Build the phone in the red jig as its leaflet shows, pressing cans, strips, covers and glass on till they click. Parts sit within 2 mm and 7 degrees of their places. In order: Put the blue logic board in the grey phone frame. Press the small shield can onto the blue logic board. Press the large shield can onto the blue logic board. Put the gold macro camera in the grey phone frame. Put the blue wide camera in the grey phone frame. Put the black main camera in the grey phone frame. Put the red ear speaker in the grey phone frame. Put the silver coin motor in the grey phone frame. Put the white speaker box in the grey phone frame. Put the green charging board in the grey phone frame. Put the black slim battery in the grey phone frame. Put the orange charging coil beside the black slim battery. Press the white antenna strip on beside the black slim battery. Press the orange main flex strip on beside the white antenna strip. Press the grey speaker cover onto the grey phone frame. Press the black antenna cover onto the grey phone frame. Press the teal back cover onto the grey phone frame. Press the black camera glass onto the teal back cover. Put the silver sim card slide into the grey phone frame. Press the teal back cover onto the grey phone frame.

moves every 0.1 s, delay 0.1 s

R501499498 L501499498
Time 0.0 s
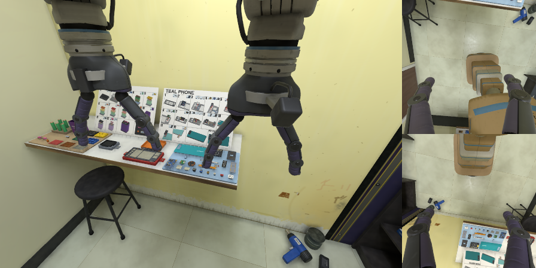C528 R522543298500600500401500511126t500426646i500574647e552484251 L462538308500600500599500489126t500575646i500426647e433478260 E507529

R501500498
L500500499
Re505497506 Le495498506
Re509494508 Le492495508
Re510493509 Le491494508
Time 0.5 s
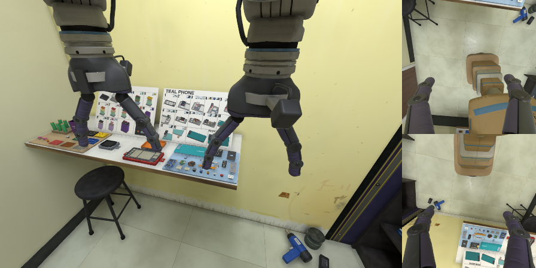C528 R522544298500600500401500511126t500426646i500574647e553484252 L462539309500600500599500489126t500575646i500426647e432478261 E507529

Re511493510 Le490493509
R501500499e511492511 Le489492509
Re512491512 Le489491510
Re511491512 Le489491511
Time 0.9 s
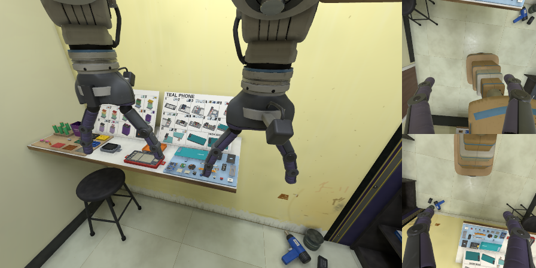C528 R522549299500600500401500511126t500426646i500574647e558486256 L462545309500600500599500489126t500575646i500426647e427480265 E507529

Re511490513 Le489490511
Re510490513 L501500498e490490511
Re510490512 Le491489511
Re508490511 Le492490511
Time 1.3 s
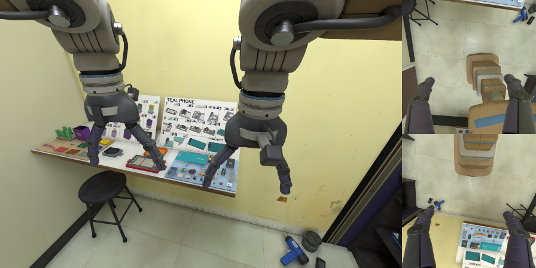C528 R522558300500600500401500511126t500426646i500574647e563489262 L462553310500600500599500489126t500575646i500426647e423484270 E507529

Re507490511 Le493490511
Re506491511 Le494489510
Re505491510 Le495489510
Re505491509 Le496490510
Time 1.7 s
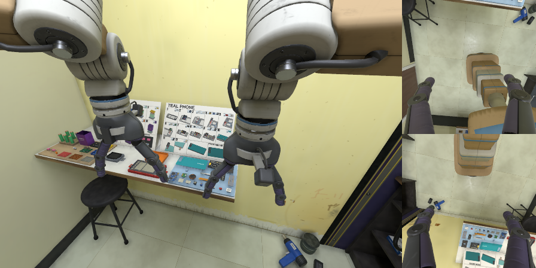C528 R522567300500600500401500511126t500426646i500574647e566494268 L462562311500600500599500489126t500575646i500426647e419488275 E507529

Re504491509 Le497490509
Re503491508 L501498498e498489509
R501498498e502491508 Le498490509
Re502491508 L500498499e498490509
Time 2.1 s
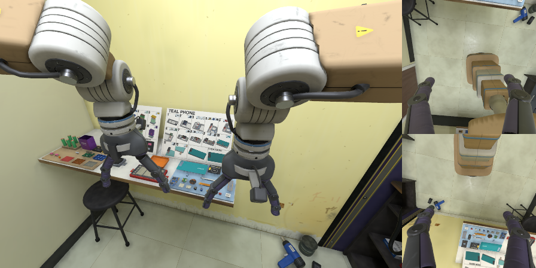C528 R522576301500600500401500511126t500426646i500574647e568498272 L462571312500600500599500489126t500575646i500426647e417492279 E507529

Re502492507 L500498499e499491508
Re501494506 Le500493507
Re500496505 Le500495505
Re500496503 Le501495504
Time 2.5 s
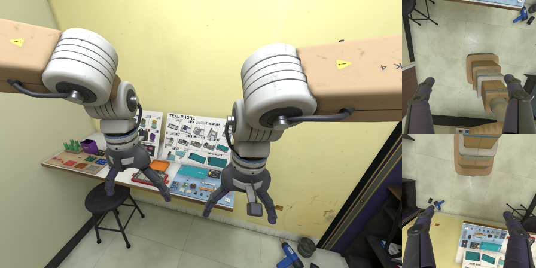C528 R522584301500600500401500511126t500426646i500574647e569503275 L462579312500600500599500489126t500575646i500426647e416496283 E507529

L501498498
Re500499502 Le501498503
hold
R500497499
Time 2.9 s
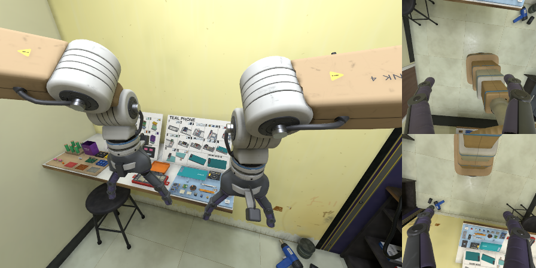C528 R522586301500600500401500511126t500426646i500574647e570504276 L462582312500600500599500489126t500575646i500426647e416497284 E507529

hold
hold
R501499498
hold
R506500498500497500500 L497501498
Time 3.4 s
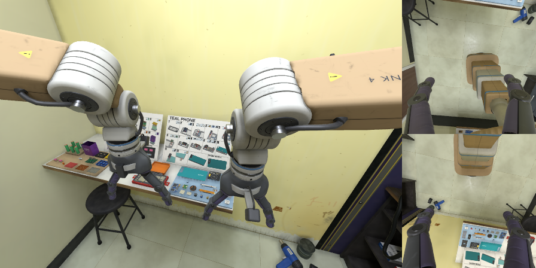C528 R522587301500600500401500511126t500426646i500574647e569504277 L462582312500600500599500489126t500575646i500426647e416497284 E507529

R513501496500492500500e510494496 L492505497
R527505494499484500500e522492494 L482512496
R541508491498475500500 L471519494
R549510489498470500500 L466524493
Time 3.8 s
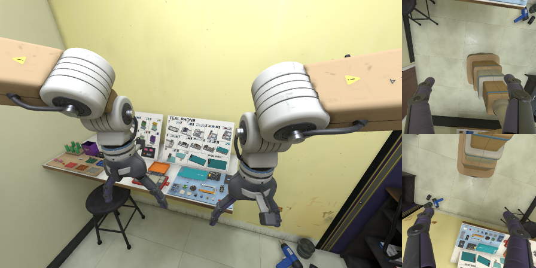C528 R528588300500600499400500497126t500426646i500574647e575502275 L458585312500600500599500489126t500575646i500426647e412499284 E507529

R552511489498468499500 L464525493
R553511489497468499500 L465524493
R553511489497468498500 L467522494
R553512489498467498500 L475517495
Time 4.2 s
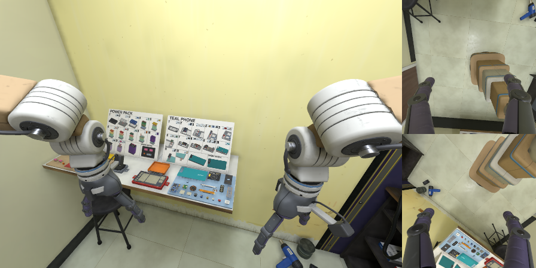C528 R551594296501600496412500452126t500426646i500574647e593503271 L442597309500600500599500489126t500575646i500426647e398506283 E507529

R552511488498467498500 L484510496
R553511488499468497500 L492504497
R554512489499467497500
R554512489499467497500
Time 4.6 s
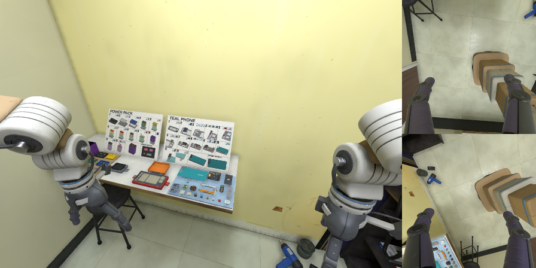C528 R574599292506600496446500416126t500426646i500574647e609505265 L434603308500600500599500489126t500575646i500426647e391511281 E507529

R553511489500468497500
R553511488500467496500
R553511488500466496500
R553511489501466497500
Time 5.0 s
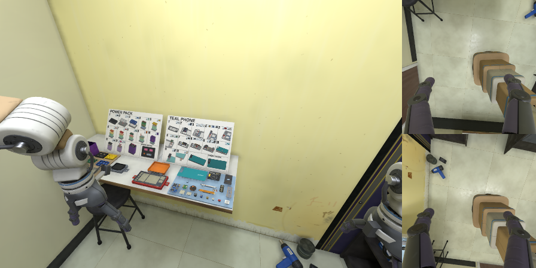C528 R597605288511599499493500400126t500426646i500574647e623511254 L433603308500600500599500489126t500575646i500426647e391511281 E507529

R553511489502467497500e532529462
R550511489502469496500
R546509491501472496500
R535507492501478497500e514527472
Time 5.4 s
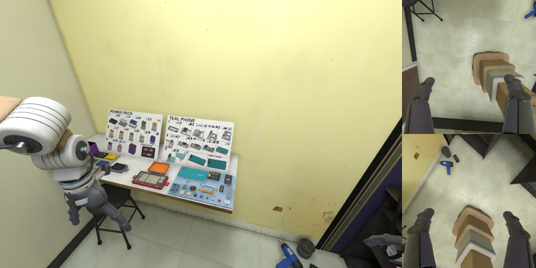C528 R620611283513599507542501409126t500426646i500574647e637522237 L433603308500600500599500489126t500575646i500426647e391511282 E507529

R523504495501485498500e509522481
R512500497501492498500
hold
R499498499
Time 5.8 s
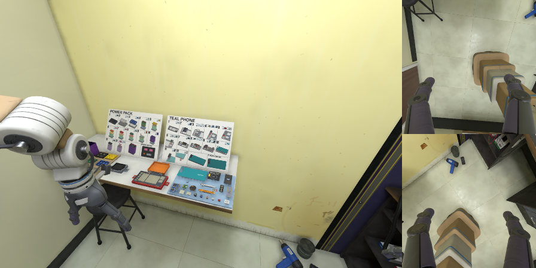C528 R631613281512599511563501422126t500426646i500574647e642532227 L433602308500600500599500489126t500575646i500426647e391511282 E507529

hold
hold
hold
hold
R499496499 L498498498
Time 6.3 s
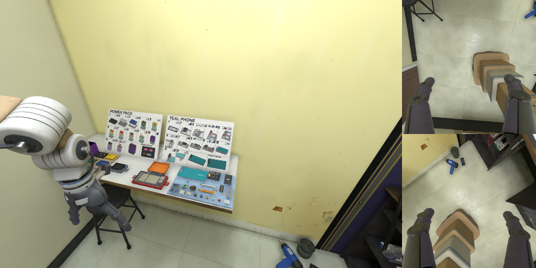C528 R632613281513598511563500422126t500426646i500574647e642532227 L433602308500600500599500489126t500575646i500426647e391511282 E507529

hold
hold
hold
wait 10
B502504500
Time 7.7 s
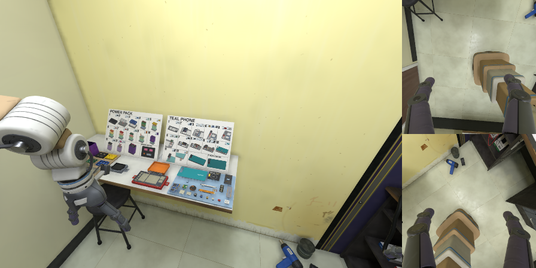C528 R632613281513598511563500422126t500426646i500574647e642531227 L433602308500600500599500489126t500575646i500426647e391511281 E507529

B506510500
B510516500
L497500501 B514522500
B518527499
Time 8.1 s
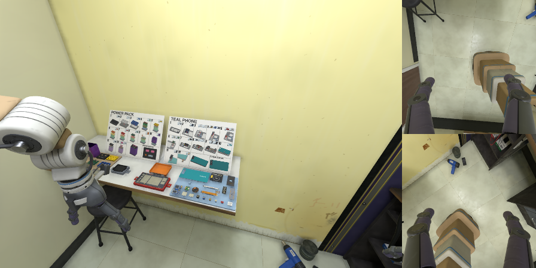C528 R631613282513598511563501422126t500426646i500574647e642531227 L432602308500600500599500489126t500575646i500426647e391511281 E506529

R498498499 B521533499
B525539500
B528543500
B530547499
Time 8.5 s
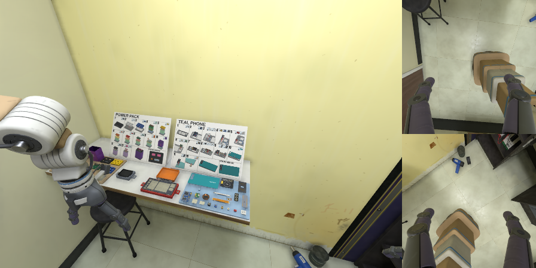C528 R631613282513598511563501422126t500426646i500574647e643531226 L433602308500600500599500489126t500575646i500426647e392511280 E507529

B532551499
B534554499
B536556499
B537558500
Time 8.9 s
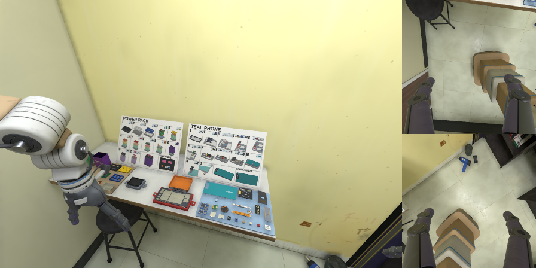C528 R631613282513598511563501422126t500426646i500574647e645531225 L433602308500600500599500489126t500575646i500426647e393511279 E507529

B537559500
B538559499
B538559499
B537558499
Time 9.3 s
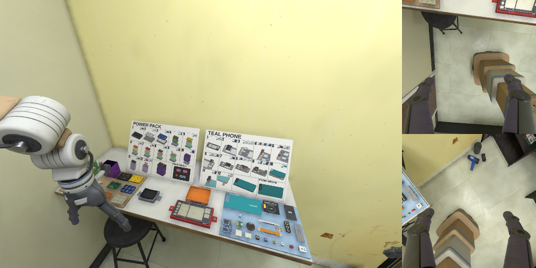C528 R632613281513598511563500422126t500426646i500574647e645531225 L433602308500600500599500489126t500575646i500426647e394511279 E507529

B536557499
B534553499
B533552500
B530548500
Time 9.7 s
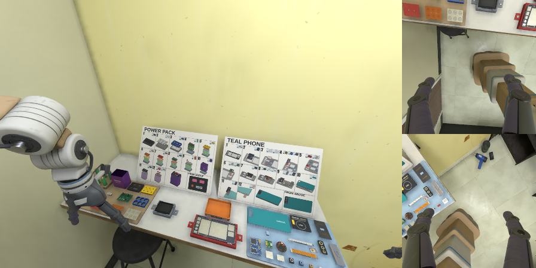C528 R632613281513598511563500422126t500426646i500574647e645531224 L433602308500600500599500489126t500575646i500426647e393511279 E507529

B527542499
B524538499
B521533500
B518528500
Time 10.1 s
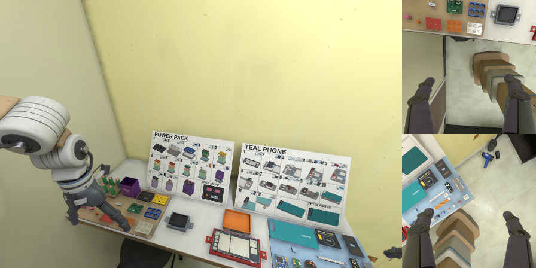C528 R632612281513598511563500422126t500426646i500574647e644531225 L433602308500600500599500489126t500575646i500426647e393510279 E507529

B514522500
B510516500
B506510499
hold
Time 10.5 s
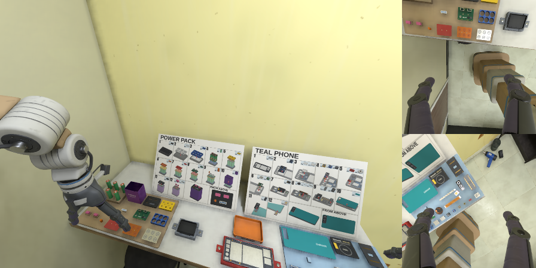C528 R632612281514598511563500422126t500426646i500574647e643531226 L433602307500600500599500489126t500575646i500426647e392510280 E507529

hold
hold
hold
hold
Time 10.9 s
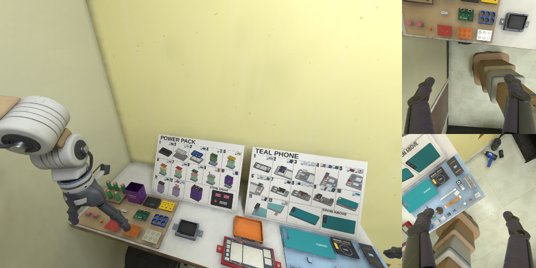C528 R631613281513598511563501422126t500426646i500574647e642532227 L433602308500600500599500489126t500575646i500426647e390511281 E507529

hold
hold
hold
E490506
E465520
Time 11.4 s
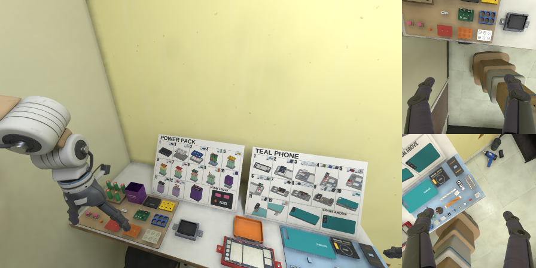C528 R631613282513598511563500422126t500426646i500574647e642531227 L433602308500600500599500489126t500575646i500426647e391511281 E506529

E432539
E403555
E389562
E394559
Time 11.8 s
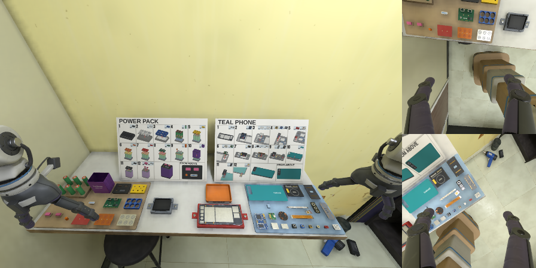C538 R608608319509598515583500444126t500426646i500574647e634527270 L411598285500600500598500519126t500575646i500426647e378506248 E489539

E420545
hold
hold
hold
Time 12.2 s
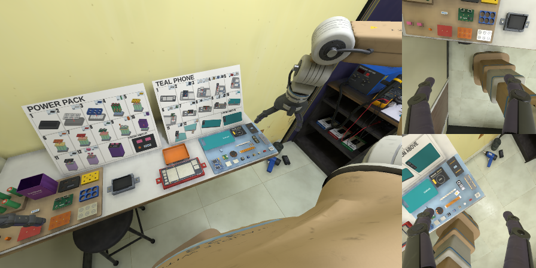C548 R571603351504598517597500474126t500426646i500574647e612522313 L396593255500600500587500550126t500575646i500426647e377501209 E470549

hold
hold
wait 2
R494497497501498500500
R486498494501495500500
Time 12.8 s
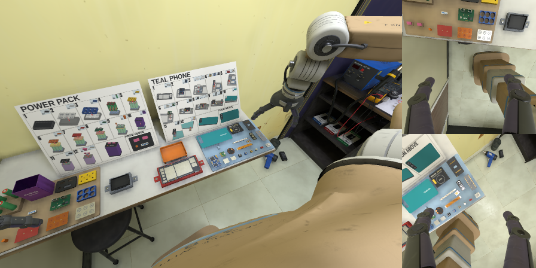C549 R570603352504598517597500476126t500426646i500574647e611522315 L395593254500600500586500551126t500575646i500426647e377501207 E470550

R474506490502491499500
R464515486504488499500t500505500i500494500
R458521484504485500500t500512500i500488500e470502523
R456524483504484500500t500511500i500489500e466509525
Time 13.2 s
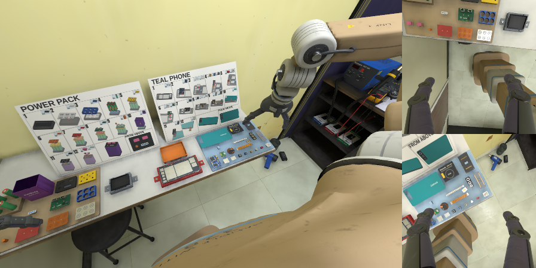C549 R559607349503598521599500488126t500427646i500572647e603518320 L395593254500600500586500551126t500575646i500426647e377501207 E470550

R457526483504485501500t500510499i500490499e462512524
R456529483504484502500t500507500i500489500e457519523
R455531483504484502500t500506500i500489500
R457531483505484502500t500505500i500488500e457529516
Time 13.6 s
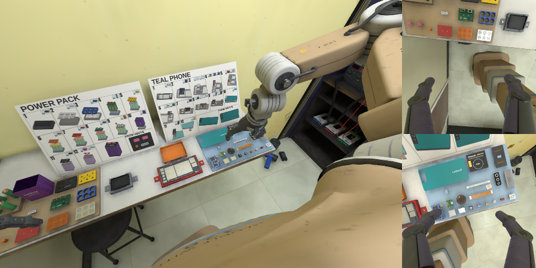C549 R540619342497596527599499512099t500441646i500557647e586524331 L395593254500600500586500551126t500575646i500426647e377501207 E470550

R459531484505485502500t500506500i500489497e460533511
R465529487504487502500t500507500i500489493
R473526490503490502500t500508500i500487486
R485519494502494501500t500508498i500488487
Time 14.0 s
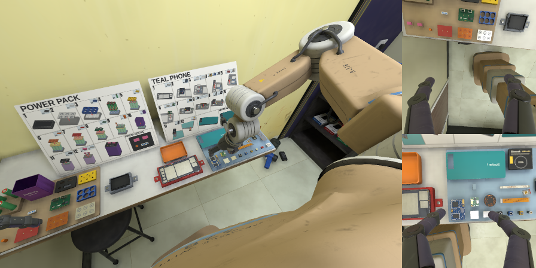C549 R522633335490595531594499533077t500449646i500542644e568536336 L395592254500600500586500551126t500575646i500426647e378501207 E470550

R494511496t500508494i500491491
R499502498t500508491i500497496
R501499500500500501500t500510489i500498499
Rt500511490
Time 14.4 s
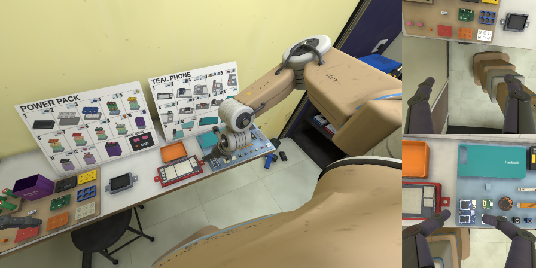C549 R517638334487594532592499538053t500460641i500529631e563541336 L395592254500600500586500551126t500575646i500426647e378501207 E470550

Rt500508497i500496499
R500498499t500506503i500485495
Rt500496502i500500501
Rt500499496i500504501
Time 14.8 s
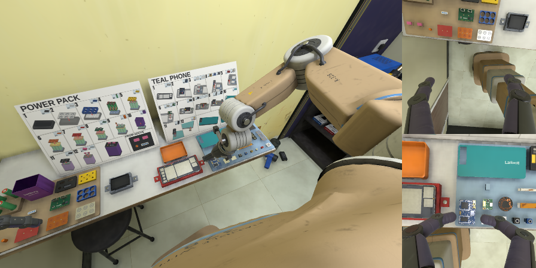C549 R517638334487594532592500538037t500471634i500524629e564541336 L395592254500600500586500551126t500575646i500426647e378501207 E470550

R500503499t500500495
R500509500t500503496
R499513500t500499500i500497499
R499513500t500501499i500501500
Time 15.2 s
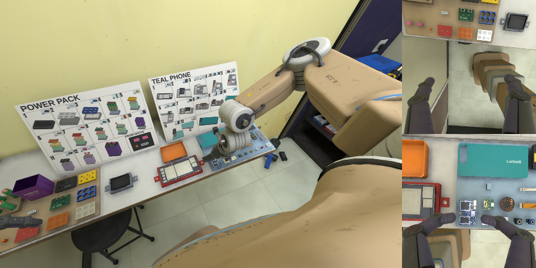C549 R517640334487594532592500538041t500470630i500528630e564542336 L395592254500600500586500551126t500575646i500426647e378501207 E470550

R499511499500499500500t500501500i500501501
R499509499i500502501
R499507499
R499505500
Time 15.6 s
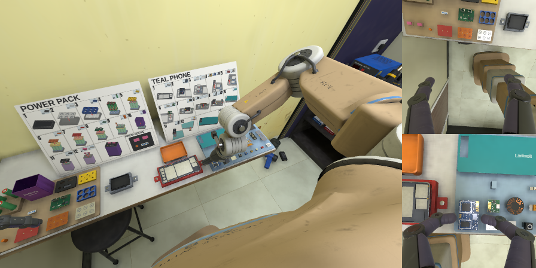C549 R516646334487594531592500539040t500471630i500528631e563546335 L395592254500600500586500551126t500575646i500426647e378501207 E470550

R500503499
R501500499
hold
hold
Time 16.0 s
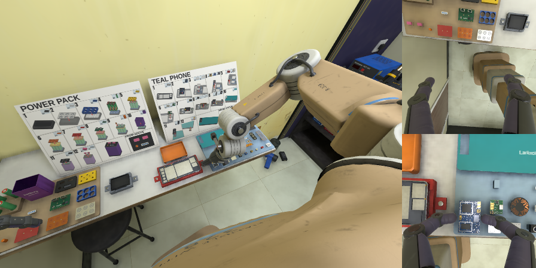C549 R516648334487594532592500539040t500471630i500528631e563548335 L395592254500600500586500551126t500575646i500426647e378501207 E470550

Rt500505500i500495500
hold
Rt500505500i500495500
Ri500495500
Rt500499499i500497498
Ri500496498
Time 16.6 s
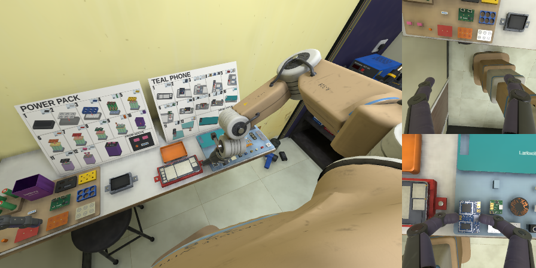C549 R516648334487594532592500539033t500476631i500525631e563548335 L395592254500600500586500551126t500575646i500426647e378501207 E470550

Rt500502499i500495498
Rt500503499i500497499
hold
hold
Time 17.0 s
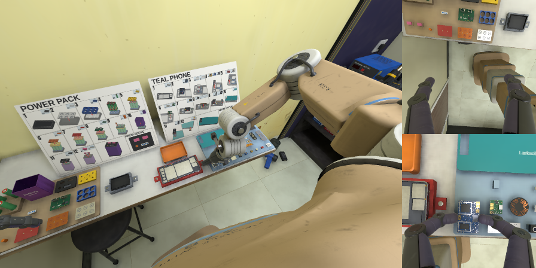C549 R516648334487594532592500539033t500474630i500523631e563548335 L395592254500600500586500551126t500575646i500426647e378501207 E470550

R501494499
R499489499
R492485497
R481485494
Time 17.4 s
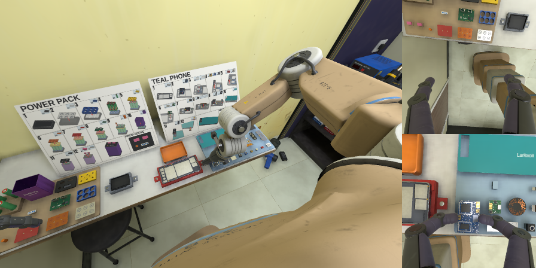C549 R516646334487594532592500539033t500474630i500523631e563546335 L395592254500600500586500551126t500575646i500426647e378501207 E470550

R464487489
R448490484e439496492
R440494481
R437497480
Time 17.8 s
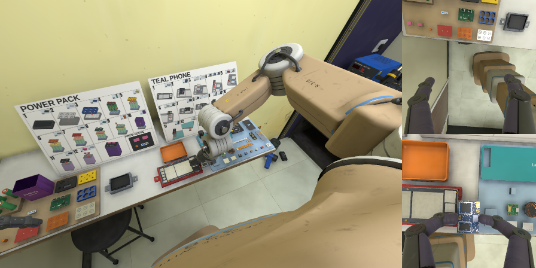C549 R501641330487594531592500539033t500474630i500524631e546544334 L395593254500600500586500551126t500575646i500426647e378501207 E470550

R442501481
R449504483
R463508488
R478510493
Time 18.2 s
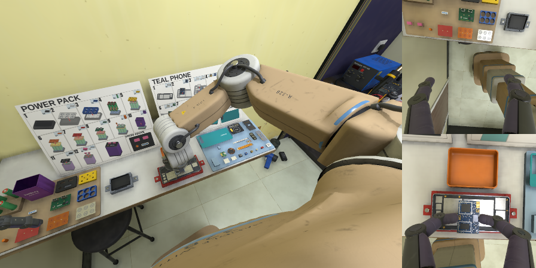C549 R476642322488594531592499539033t500474630i500524631e522547324 L396593254500600500586500551126t500575646i500426647e378501207 E470550

R491507497
hold
R502499500500500501500
R502499500
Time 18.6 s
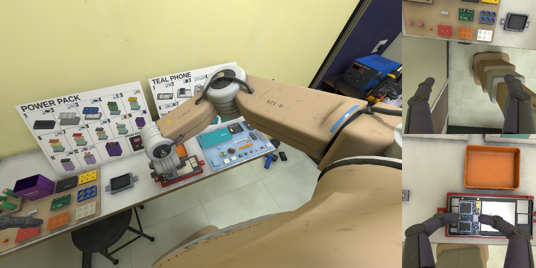C549 R469645320487594531592500539033t500474630i500524631e517550320 L396593254500600500586500551126t500575646i500426647e378501207 E470550

hold
hold
R502499500
R503500500
hold
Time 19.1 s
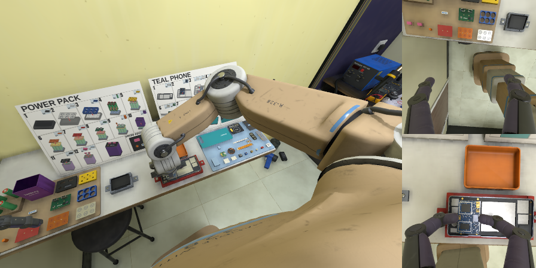C549 R469645321487594531592500539033t500474630i500524631e518550320 L396593254500600500586500551126t500575646i500426647e378501207 E470550

hold
hold
R502500500502500501500
R502501500505500501500
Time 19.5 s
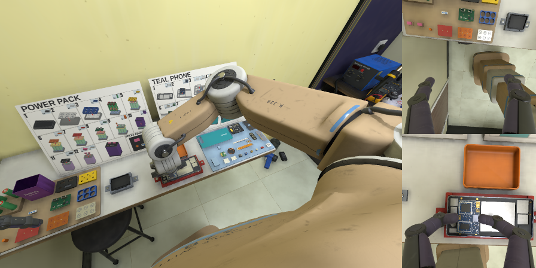C549 R469646321487594532592500539033t500474630i500524631e518550320 L396593254500600500586500551126t500575646i500426647e378501207 E470550

R502502499506499501500
R502502499505499501500
hold
R501499500501500500500
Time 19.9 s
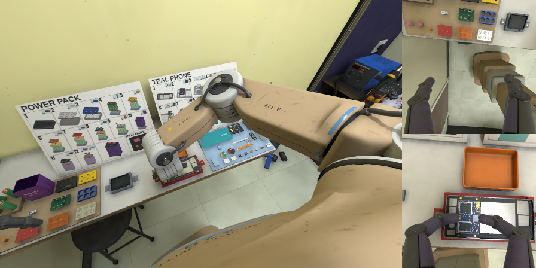C549 R470647321485591538592498539033t500474630i500524631e517552319 L396593254500600500586500551126t500575646i500426647e378501207 E470550

hold
hold
R502499499502500502500
R502499498503501504500
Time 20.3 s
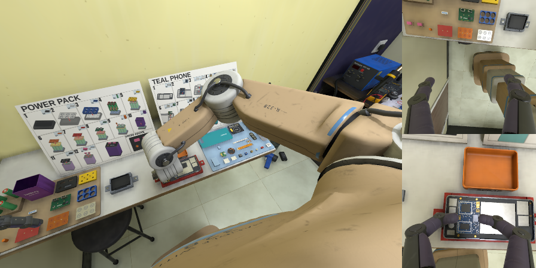C549 R470647321485591539592498539033t500474630i500524631e516552318 L396593254500600500586500551126t500575646i500426647e378501207 E470550

hold
hold
R501499500
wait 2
Rt500502499i500497499
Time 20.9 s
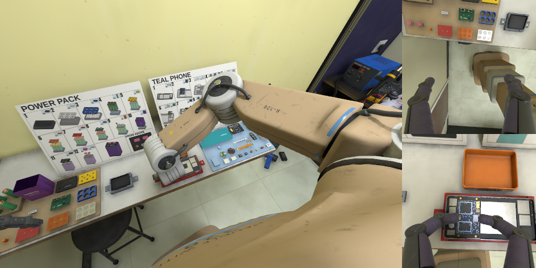C549 R470647321483589541592500539033t500474630i500524631e516553318 L396593254500600500586500551126t500575646i500426647e378501207 E470550

Rt500501500i500499500
Rt500499500i500501500
Rt500496500i500503500
Ri500504500
Rt500498500
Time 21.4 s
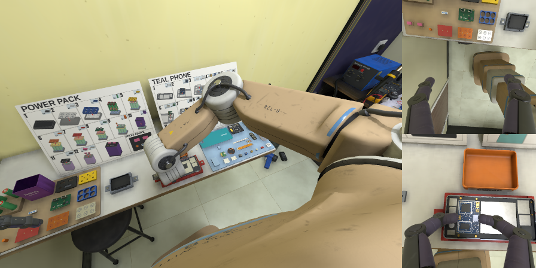C549 R470647321483589541592500539035t500473630i500524631e516553318 L396593254500600500586500551126t500575646i500426647e378501207 E470550

Ri500502500
hold
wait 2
R501487500t500501500
R501477500t500499500i500502500
